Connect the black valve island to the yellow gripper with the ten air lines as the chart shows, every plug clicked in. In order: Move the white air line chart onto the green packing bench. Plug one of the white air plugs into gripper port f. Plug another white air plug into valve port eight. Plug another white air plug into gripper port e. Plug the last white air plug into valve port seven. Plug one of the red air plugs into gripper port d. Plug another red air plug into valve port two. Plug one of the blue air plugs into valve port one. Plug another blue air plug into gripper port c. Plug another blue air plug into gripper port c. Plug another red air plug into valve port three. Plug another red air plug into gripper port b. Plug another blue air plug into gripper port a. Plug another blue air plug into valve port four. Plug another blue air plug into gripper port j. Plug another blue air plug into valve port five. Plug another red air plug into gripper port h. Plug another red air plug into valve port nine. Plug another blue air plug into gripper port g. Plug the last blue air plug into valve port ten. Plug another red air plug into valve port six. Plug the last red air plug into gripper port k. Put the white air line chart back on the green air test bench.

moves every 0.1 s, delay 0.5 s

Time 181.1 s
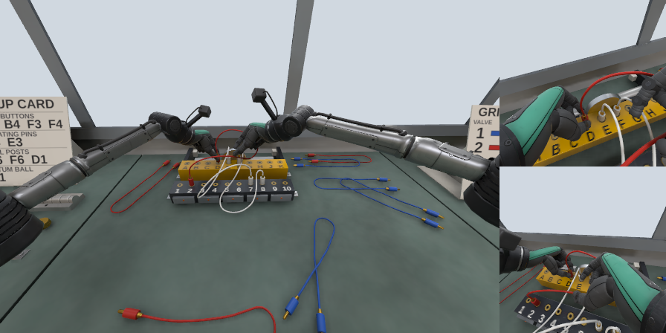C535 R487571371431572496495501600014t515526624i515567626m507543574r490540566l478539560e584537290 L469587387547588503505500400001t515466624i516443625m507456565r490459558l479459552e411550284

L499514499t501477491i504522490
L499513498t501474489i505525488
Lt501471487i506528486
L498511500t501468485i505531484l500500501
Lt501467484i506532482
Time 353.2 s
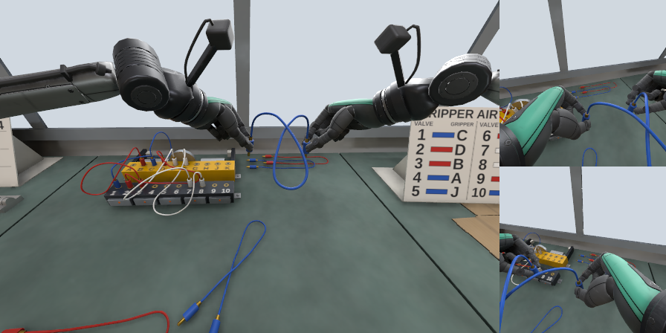C535 R529548337439579496495501600003t515534624i516559626m507544564r490542557l478541552e618524253 L496547337561579503504500400003t515465624i516440626m506455564r490457557l478458552e393521271

B500520500
hold
hold
hold
hold
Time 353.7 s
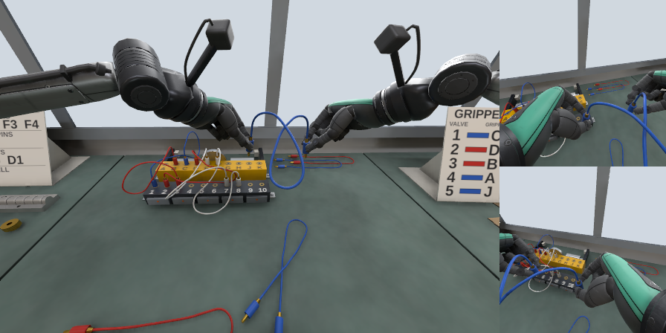C535 R530548337439579496495501600003t515534624i516559626m507544564r490542557l478541552e621524253 L497547337561579503504500400003t515465624i516440626m506455564r490457557l478458552e396521271

hold
hold
hold
hold
hold
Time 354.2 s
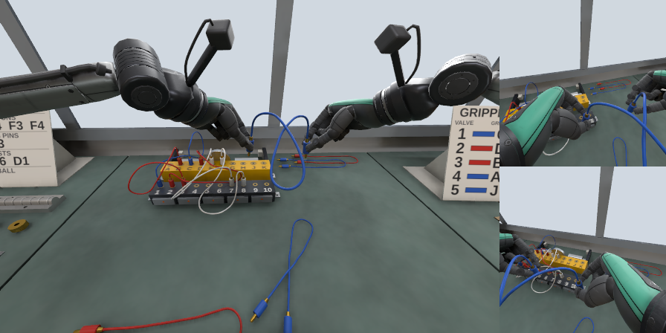C535 R529548337439579496495501600003t515534624i516559626m507544564r490542557l478541552e618524253 L497547337561579503504500400003t515465624i516440626m506455564r490457557l478458552e393521271

hold
hold
hold
hold
hold
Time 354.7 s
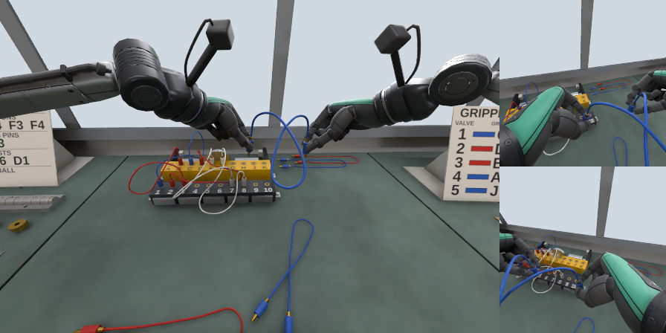C535 R529548337439579496495501600003t515534624i516559626m507544564r490542557l478541552e618524253 L496547337561579503504500400003t515465624i516440626m506455564r490457557l478458552e393521271

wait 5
R494500503500502500500 L493500504
R486500508500503501500 L484500510500500499500
R474500515500506502500 L471500519500500498500
R464499520500509502500 L461501526500500497500
R458500524500510502500i502491497 L454502530500500497500
R456500526501511503500t501509498i502490497m500501499e467479534 L451501532500500497500e489508490
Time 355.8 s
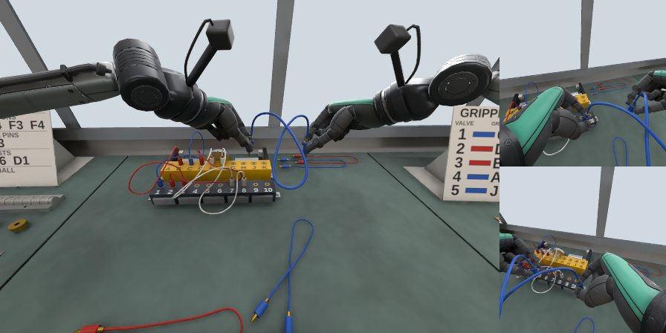C535 R529548337439579496496501600003t515534624i516559626m507544564r490542557l478541552e618524253 L495547337561579503504500400003t515465624i516440626m506455564r490457557l478458552e393521271

R455500526501511503500t501511497i502488496r500501499e463480533 L450500533500500497500
R455499526501510502500t501513496i501487495l500501499e458484533 L450500533t500491497i501509497
R454500526501508502500t502514496i502486495m500500499e456489531 L450500533500500498500t500489497i502511497
R454500527501507502500t502515495i503485495e455493528 L450500533t501488496i502513496m500500499r500500499l501500499
R455500527501506501500e452496526 L451500533501500499500t501489497i502511497
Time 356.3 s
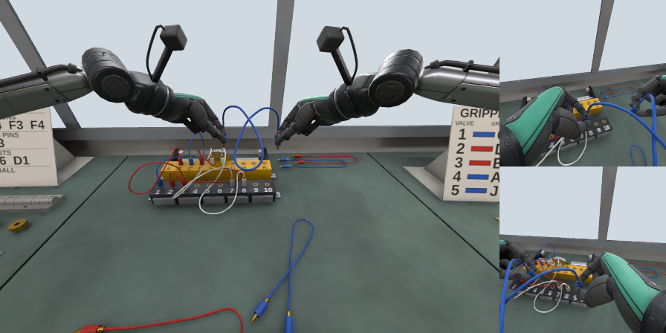C535 R513548347436577504509502600003t515534624i516559626m507544564r490542557l478541552e610518265 L478548349564577502504500400003t515465624i516440626m506455564r490457557l478458552e388526266

R455500526501506501500t502515495e451498522 L452502532501500499500t502488496i502512496
R455501526501506502500i502485494e450502519 L456509529t502486496i502514496
R457504525501506502500e448505517 L461519525500500499500t502485495i502516495
R461514523501506501500e452511514 L469533520t502483494i502517494
R466523520502506501500e456514510 L476543516501499499500e506509505
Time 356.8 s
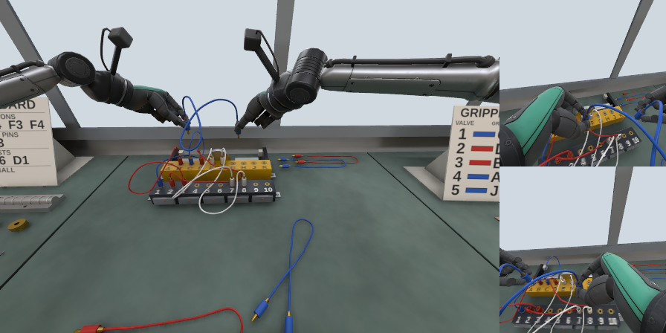C535 R489548362435575515524502597003t515534624i517558626m507545563r490543556l478542551e588511281 L451548367567574502504499400002t514465624i516440626m506455563r490457557l478458551e386530265

R474532515501505502500e465518508 L482550512e507523509
R482535511501504502500e475518506 L486547509i503517494
R490533507501503501500 L492543505500500499500
R496530502 L496535502
R499520500t503513496i501488496 L499524501t503485495i503515494
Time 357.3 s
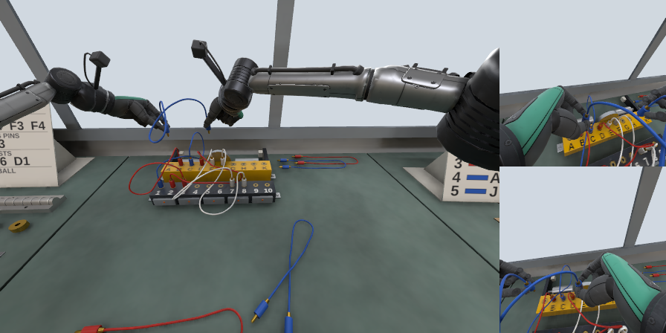C535 R465554376436574523534501594002t515534624i517558626m507545563r490543556l478542551e556514293 L430562382569573502503499400002t514465624i515441626m506455563r490457556l479458551e393536273

R500513499t503508498i500492498r500500499 L500515500t502487496i502514495
R500506499t502507498i499494498 L500507499t502492498i501509497
Ri500493498m500500501r500500501l500499501 Li501508498
Rt501507498 Lm500500501l500500501
R501499500 Lr500500501
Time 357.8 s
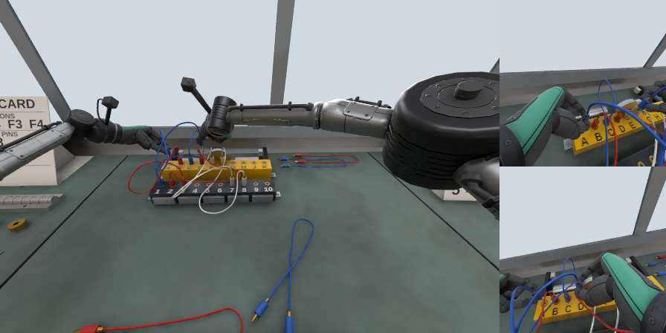C535 R459570379436572526538501592002t515534624i517558626m507545563r490543556l478542551e549522295 L425582384569572502503500400002t514465624i516441626m506455563r490457556l479458551e396547275

hold
hold
hold
hold
hold
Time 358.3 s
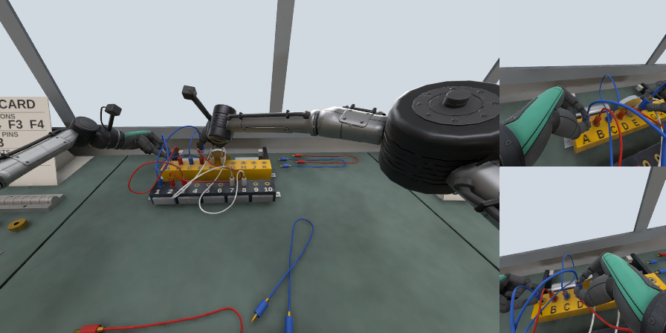C535 R459572379436572526538501592003t516534624i516559626m507545564r490543557l478541552e549523295 L425584384569572502503500400003t515465625i516440626m506455563r490457556l478458552e396548275

L499501499499500502500
L498503499
L499505499499500502500
Rt500506498l501500500 L500506499
L501505499
L500504500
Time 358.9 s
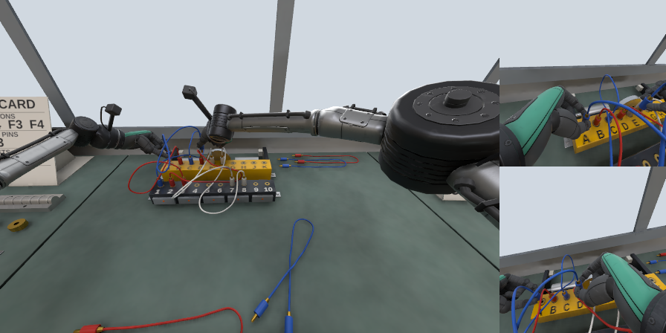C535 R459572380436572526538501592003t516534624i516559626m507545564r490543557l478541552e549523295 L425584384569572502503500400003t515465625i516440626m506455564r490457557l478458552e396548275

L500502500
hold
hold
hold
hold
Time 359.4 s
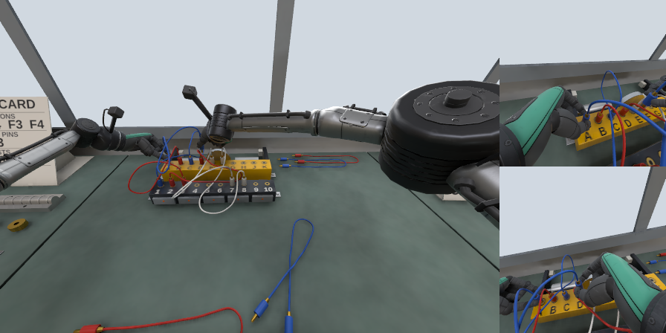C535 R459572380436572526538501592003t516534624i516559626m507545564r490543557l478541552e549523295 L425587384567574501503499400003t515465625i516440626m506455564r490457557l478458552e397549275

L500504500t502488496i502513495m500500501
L501508499t502483494i502518493
L501511499t502480493i503520492m500500499r499500499
L499513499t502477491i504523491l500500499
L499513500t503474489i505526489
L499514499t502470487i505529486
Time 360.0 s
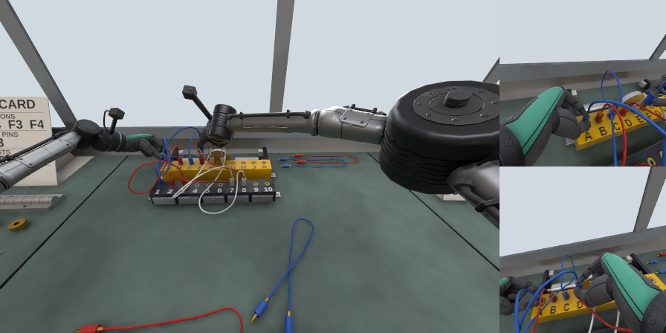C535 R459572380436572526538501592003t516534624i516559626m507545564r490543557l478541552e549523295 L425587384567574501503499400003t515465625i516440626m506455564r490457557l478458552e397549276

Lt502468485i507532484
L500512498t501465482i507535481
L500508499
L499508500
hold
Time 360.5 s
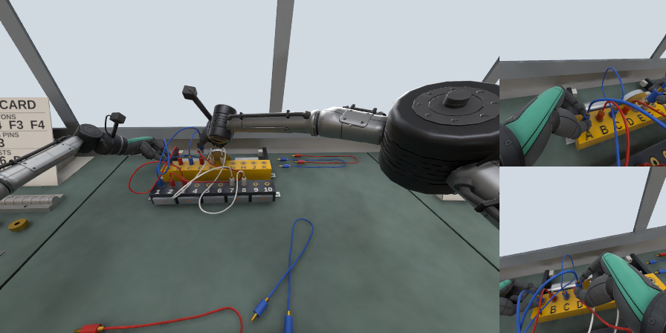C535 R459572380436572526538501592003t516534624i516559626m507545564r490543557l478541552e549523296 L424590385568573502504500400001t518464624i516441626m506455563r490457556l478458551e397551276

L500508501
L501509500
L501508499
L501505499
L501501499
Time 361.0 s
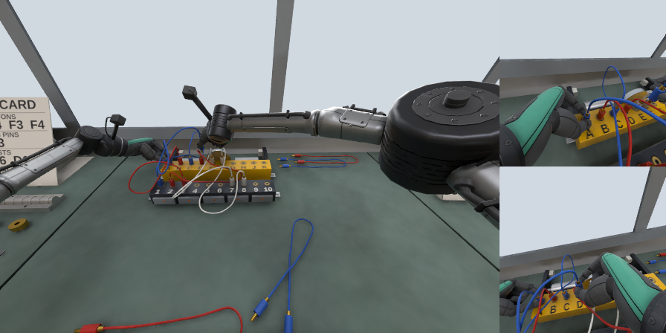C535 R459571380436572526538501592003t516534624i516559626m507545564r490543557l478541552e549523296 L424590385568574502504500400001t517464624i516441626m506455563r489457556l478458551e397551276

hold
Rt499507498
hold
hold
hold
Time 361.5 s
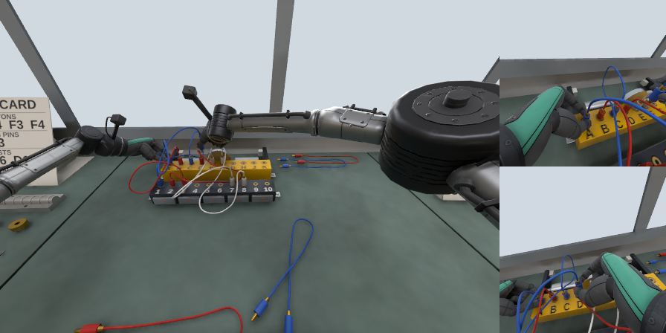C535 R459572380436572526538501592003t516534624i516559626m507545564r490543557l478541552e549523295 L424590384568574502504499400001t517464624i516441626m506455563r489457556l478458551e397551276

hold
hold
Lt500482493i503519492
Lt500501500i500501500
Li500499500
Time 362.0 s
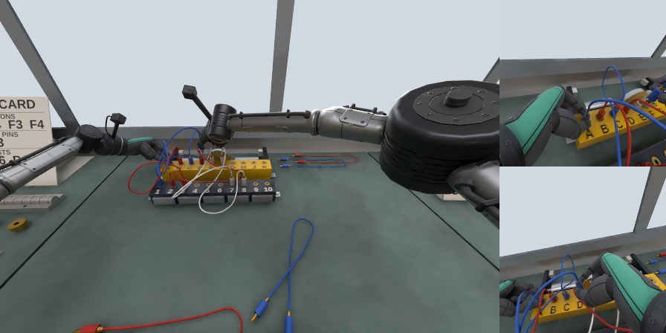C535 R459571380436572526538501592003t514534624i516559626m507545564r490543557l478541552e549523295 L425590384567574502504499400001t516464624i516441626m506455563r489457556l478458551e397551275

Rt502507498 Lt500501500i500499500
Lt500501500i500499500
Lt500502500i500498500
L500499500t500509500i500493499m500502503r500501502l501502502
Lt499508500i499492499m500503505r500502506l501503503
Lt499505500i499496499m500501507l500501504
Lm500500504l500500503
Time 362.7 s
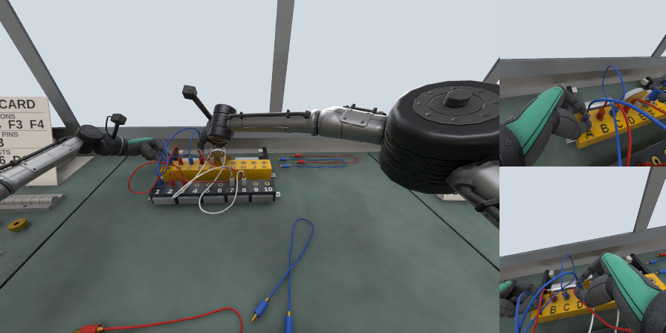C535 R459572380436572526538501592003t515534624i516559626m507545564r490543557l478541552e549523295 L425591384567574501504499400004t516466624i515438626m506455563r489457556l478458551e397551275

Lm500500503r500500502l501500502
Lm500500502r500500502l501500502
R500500496500499500500 L500498500m500500502
R499500489501497500500 L500495500m500500502r500500502l500500502
R498501478502493500500e514492498 L497487499i500501500m500500502r500500502e497491499
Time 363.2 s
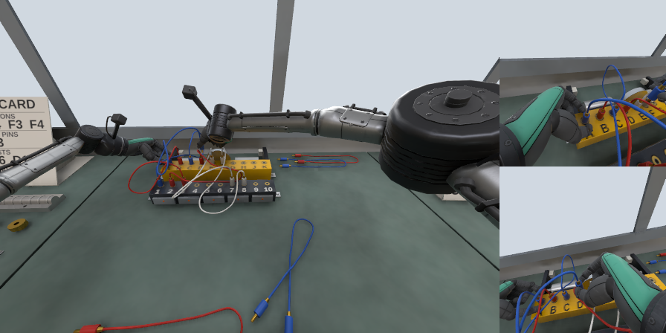C535 R459572380436572526538501592003t515534624i516559626m507545564r490543557l478541552e549523295 L425591384567574501503499400015t515474624i515431625m506458569r490459562l478461555e397551275

R496504465503490500500 L493477498l500500502
R496509460504488499500 L492469491m500499501r500500501
R496517463504489500500i501492497 L493465481500500499500m500499501l501500501
R497524473502491500500t501509498i501490497e513510501 L494468470m500499501
R498527484501495500500t502511497i502489496r500500499e505512502 L499477460501500499500m500499501
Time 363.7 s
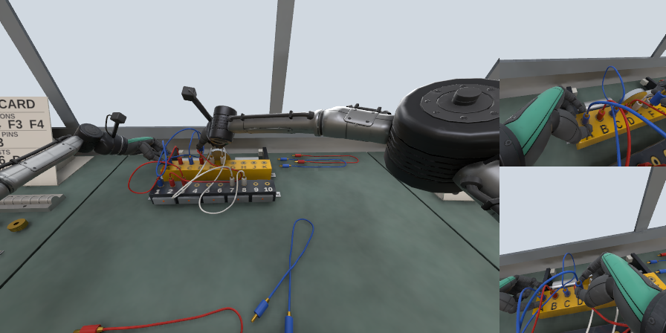C535 R459572375435572524533500594003t515534624i516559626m507545564r490543557l478541552e552522295 L424588384567574501503498400014t515474624i515431625m506458572r490459565l478461558e397549275

R499525493500498500500t501507498i501493498e501513502 L503487459m500499501
R500519497500499500500i501492497e500512502 L504495468
R501510500t500507498 L504498481500501499500
hold
hold
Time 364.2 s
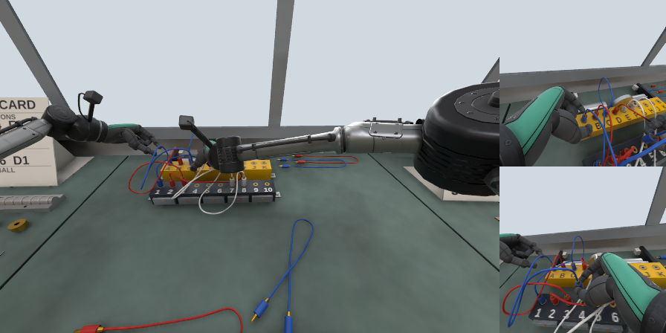C535 R457582359432571517518494598003t515534624i516559626m507545564r490543557l478541552e560524295 L421573372568573503504500400015t515474624i515432625m507457573r490459566l479461559e384543263

hold
hold
hold
hold
hold
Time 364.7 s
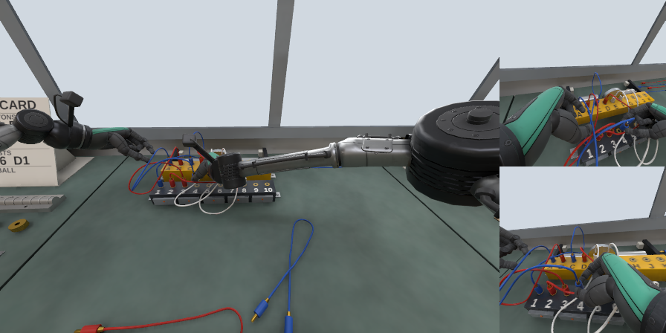C535 R457587358432571516517494598003t515533624i516559625m507545564r490543557l478541552e560528296 L423572363569573503504500400015t515474624i515432625m507457574r490459566l479461559e378542254

R500501500498505501500
R500501499496510502500
R499502499495513503500
R499503499495514503500e493514502
R500504499496510502500
R500506500498505501500t501508498i502491498r500500501e499514501
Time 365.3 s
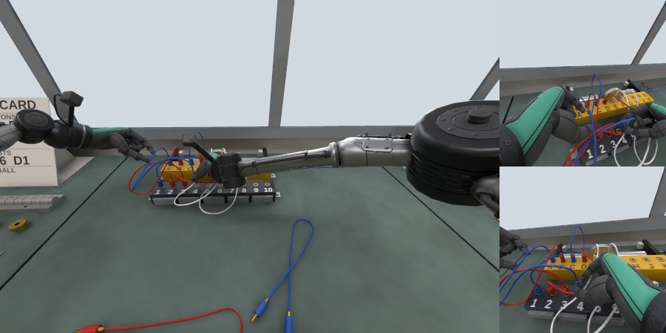C535 R457587358432571518520495598003t515533624i516559625m507545564r490543557l478541552e560528296 L423572363569573502504500400015t515474624i515432625m507457574r490459566l479461559e378543254

R500505500i501492498e500514501
R500505500e501512501
Rt501507498e501506500
Rt501509498i502490497r499500499
Rt501511497i502489496
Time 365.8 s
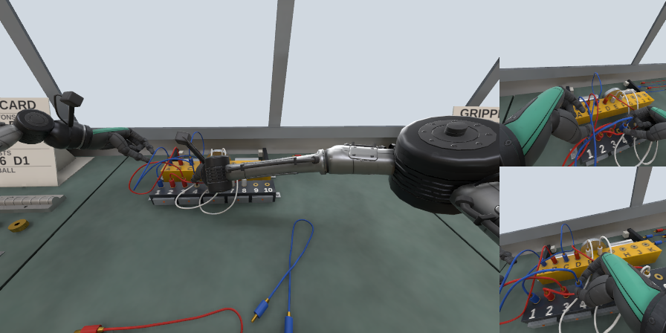C535 R457589358434571525538503593003t515533624i516559625m507545564r490543557l478541552e557532296 L423572363569573502504500400015t515474624i515432625m507457574r490459566l479461559e378543254

Rt501512496i502487495m500500499l500501499
Rt501514496i502486495
R500502500t501519493i503481492
R500504500t503530487i506471486m500500501l500500501
R499508500t504535483i507466481
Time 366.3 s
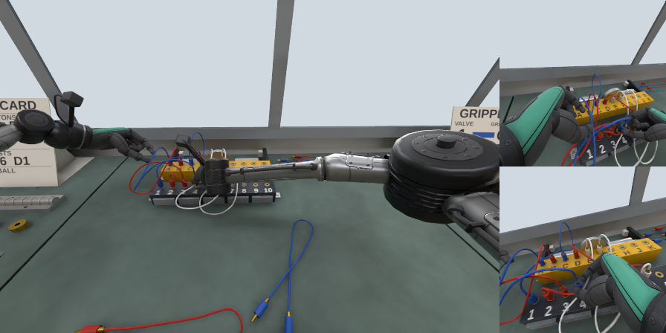C535 R457590358434571525538503592003t516533624i516558626m507545564r490543557l478541552e557537297 L423572363569573502504500400015t515474624i515432625m507457574r490459566l479461559e378543255

R499511499m499500500l501500500
R500514499l501500499e500513500
R500515499r500500499e501516500
R500516500e501515500
Re499511500
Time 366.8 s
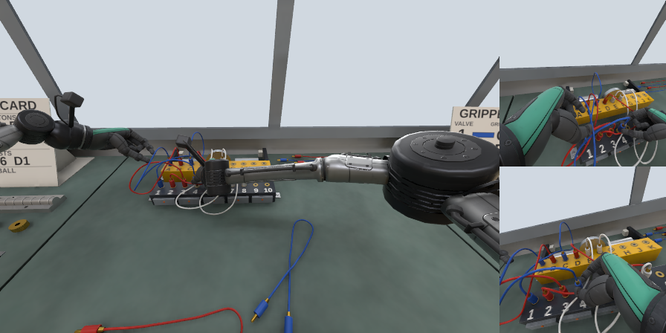C535 R457591359434570526538503592002t516534624i516557625m507545564r489543557l478542552e557538297 L423572363569573502504500400015t515474624i515432625m507457574r490459566l479461559e378543255

R500513501
R499510500
R500510499
R499510499
R498509499
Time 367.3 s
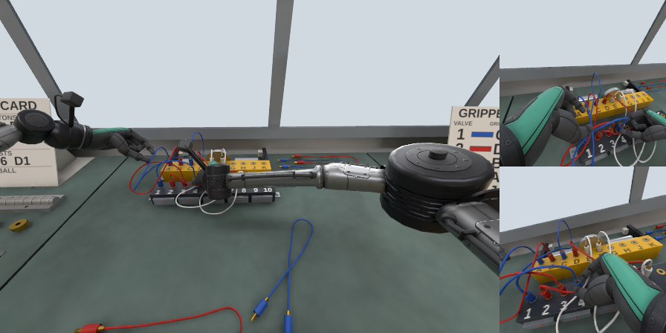C535 R457593359433570526538502592001t519535624i516557625m506545563r490543556l478542551e558542297 L423572363569573502504500400015t515474624i515432625m507457574r490459566l479461559e378543255

R497509499
R497509500
R497506500
R498502500
R498502500
hold
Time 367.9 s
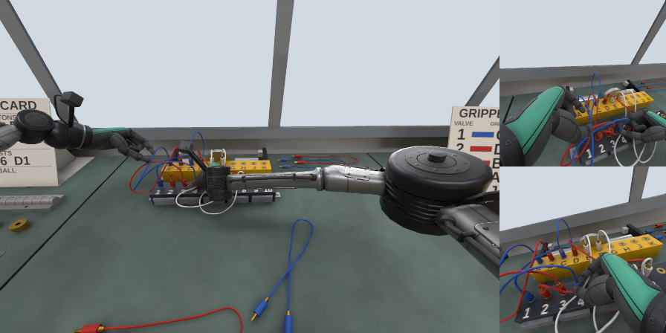C535 R457594359433570526539502592001t519535624i516557625m506545563r490543556l478542551e558543297 L423572363569573502504500400015t515474624i515432625m507457574r490459566l479461559e378543255

hold
hold
hold
L497498500499500503500t500502500i500499500
Rt500525489i504476488m500500502r500499502l500499501 L495494500499500508500
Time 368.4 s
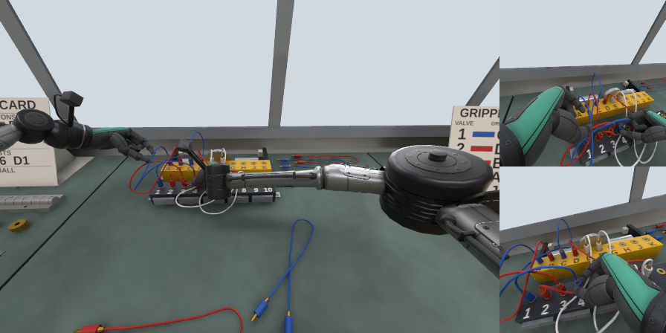C535 R457593358434570526539503592001t518535624i516557625m506545563r490543556l478542551e558542297 L423572363569573502504500400015t515474624i515432625m507457574r490459566l479461559e378543255

Rt498506497i501496497m500498507r500499503l501498505 L492488500499500515500
R498502500t497492500i498510500m500499507r500498508l500499506 L489485500499500520500
R499499500t497489500i498512500m500500504r500499505l501498507 L486483498499500524500
R501494499t497488501i498513501m500500502 L484483495498499526500
R505482498500500499500t497491501i499506501m500500502r500500502 L481486489498496526500e499482496
R509471496499500498500i500501500l500500501e510480499 L478489483498494526500
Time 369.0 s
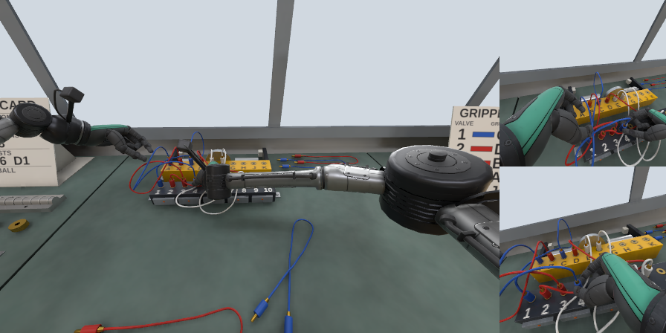C535 R457593358434570526539503592002t518534624i517557625m506545564r490542557l478541551e558542297 L421570363563578502504499400017t515476624i515431625m507457574r490459566l479461559e378541255

R514460494497500493500t499499500i500498500m500500502r500500502e509469498 L474493477497493526500
R517455493495500486500t501502500m500500502r500500502e504463497 L471497474496492525500
R516456493493499480500t501503500m500500502e496463496 L469500473495492525500
R515459490492498477500t501503500e489464495 L469503472495492525500
R516465481494494482500m500500501e503471493 L469504472494492525500
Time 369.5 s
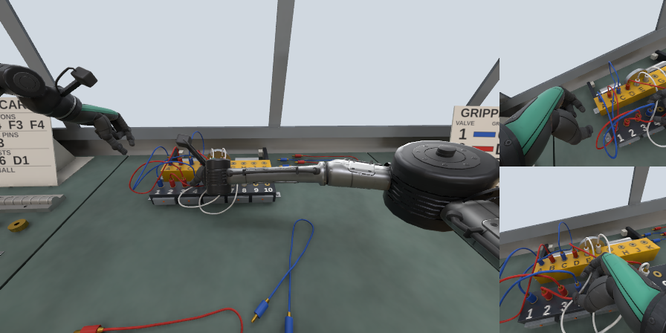C535 R459587357435572525539503592021t514521625i515571626m506544572r490541564l479539559e560538296 L409562358518598501509499400017t515476624i515431625m507457574r490459566l479461559e378531254

R518474469497489491500e523482492 L469505473493491525500
R521486458500485503500e548496489 L472505475492491525500
R522496449502482513500e564509484 L475507477491491524500
R521503449502480517500e567519479 L480508482490492523500
R517507455502481517500e558525477 L485509486491493521500
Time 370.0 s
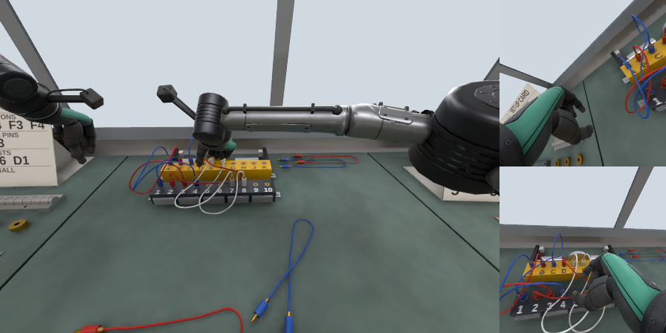C535 R468567353458589516537501593018t515524625i515570626m506543574r490540566l478539560e560522294 L393562345477597494523499403017t515476624i515431625m507457574r490459566l479461559e376529248

R511506469501485514500e542521480 L491507491493494515500
R506505482500490510500 L495506495495496510500
R502503492499494505500 L497503498497498505500
hold
R500500499
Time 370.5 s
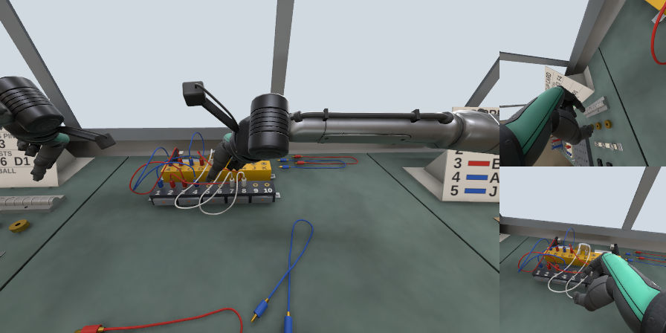C535 R478563327440580503505500600017t515524624i515570626m506543574r490540566l478539560e590525285 L377565333439574473539499408017t515476624i515431625m507457574r490459566l479461559e375530248

hold
hold
hold
B501498498
B502491493
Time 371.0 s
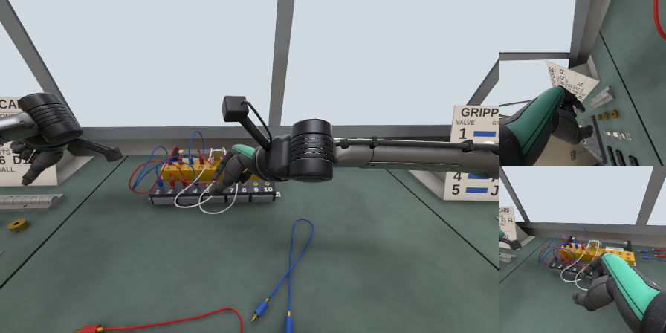C535 R480564321433575496495501600017t515524624i515570626m506543574r490540566l478539560e597528281 L375565331433567468543499410017t515476624i515431625m507457574r490459566l479461559e376530250

B504480485
B506468477
B508459469
L505498501 B509451463
B510444458
B511438454
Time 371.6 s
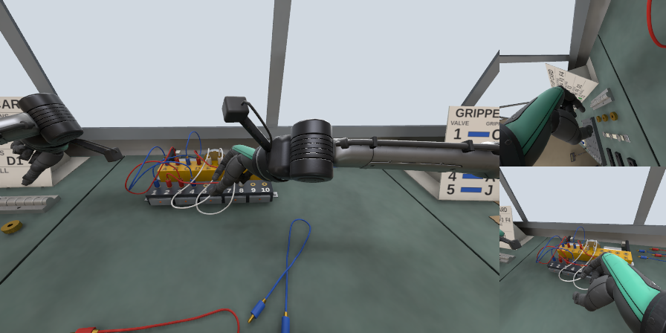C535 R480564321434575496495501600017t515524624i515570626m506543574r490540566l478539560e599528281 L375566331434568468543499410017t515476624i515431625m507457574r490459566l479461559e378530251

B511435451
B511434450
B511434450
B511437452
B510441456
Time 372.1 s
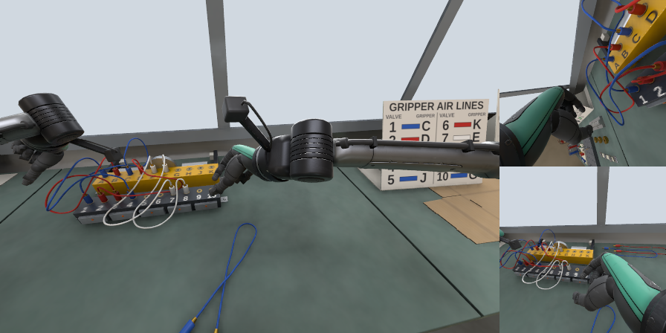C535 R480564321434575496495501600017t515524624i515570626m506543574r490540566l478539560e598528281 L375566331434567468543499410017t515476624i515431625m507457574r490459566l479461559e377530250

B510448460
B509455466
B507465473
B505475481
B503486489
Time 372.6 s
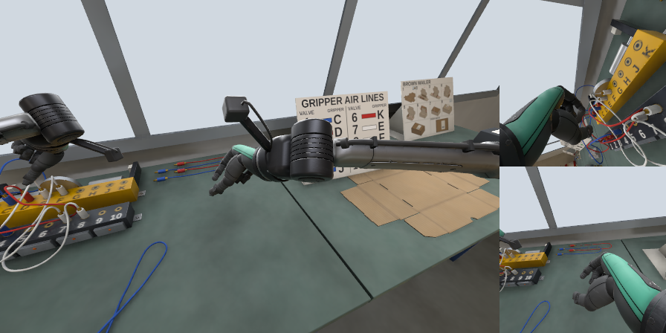C535 R480564321433574496495501600017t515524624i515570626m506543574r490540566l478539560e592528281 L375565331433567467543499410017t515476624i515431625m507457574r490459566l479461559e372530247

hold
hold
hold
hold
hold
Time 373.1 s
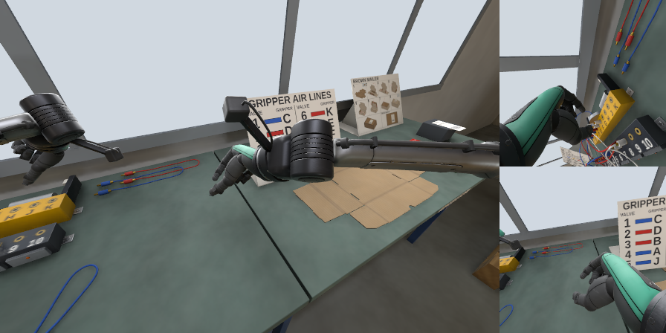C535 R479564321433574496495501600017t515524624i515570626m506543574r490540566l478539560e596528281 L375565331433567467543499410017t515476624i515431625m507457574r490459566l479461559e375530250

hold
hold
hold
hold
hold
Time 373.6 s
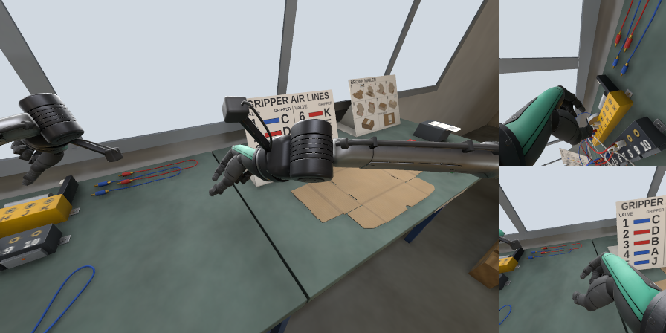C535 R480564321433575496495501600017t515524624i515570626m506543574r490540566l478539560e597528281 L375565331433567468543499410017t515476624i515431625m507457574r490459566l479461559e376530250

R500505504 L500505506
R500511510 L500511514
R500516522 L500517528
R500518532 L501521539
R501519540e490507508 L501528544
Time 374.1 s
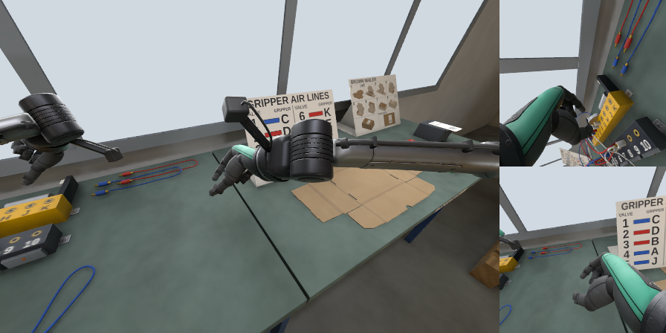C535 R480564321433575496495501600017t515524624i515570626m506543574r490540566l478539560e597528281 L375565331433567468543499410017t515476624i515431625m507457574r490459566l479461559e376530250

R501518543e487505509 L501534544
R500520540e487508509 L500541535
R500524532e488511508 L500543525501501501500
R500522521e491511506 L500536514
R501515512 L500524507
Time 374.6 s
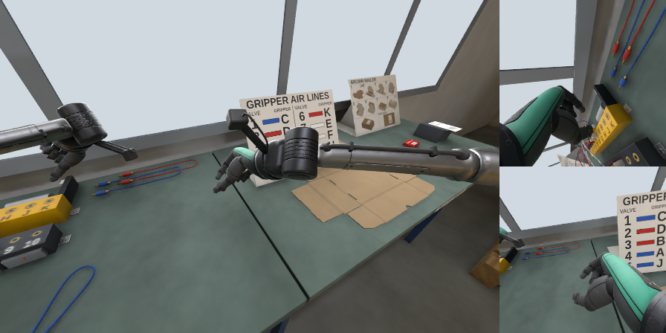C535 R479572334433575495495502600017t515524624i515570626m506543574r490540566l478539560e594532284 L375575346434567467543498410017t515476624i515431625m507457574r490459566l479461559e384532263

R501508504 L500512502
R501502501501500500500 L500503500501500500500
hold
hold
L502509502500501500500
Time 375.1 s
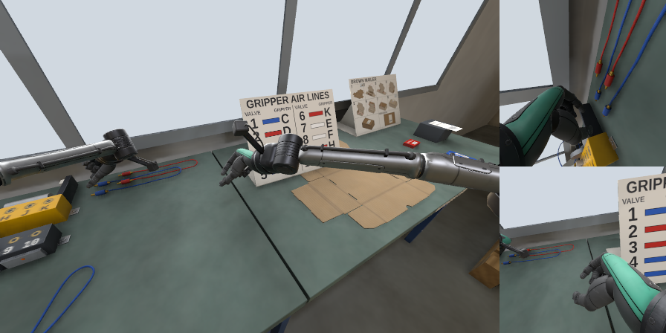C535 R479583349433574495495502600017t515524624i515570626m506543574r490540566l478539560e588537287 L375594358433566467543499410017t515476624i515431625m507457574r490459566l479461559e393539273

L503518503
L503522503500501500500
L502520502e505505503
L501516501
L500510500
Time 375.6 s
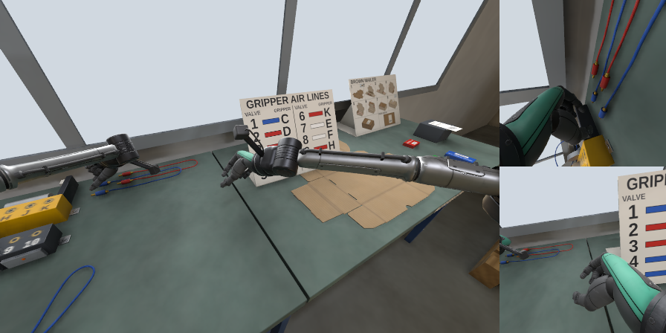C535 R479584350433574496495501600017t515524624i515570626m506543574r490540566l478539560e588537288 L376597359433567468543499410017t515476624i515431625m507457574r490459566l479461559e394541274

L500505500
hold
R499500500
hold
Lt501496500i500502500
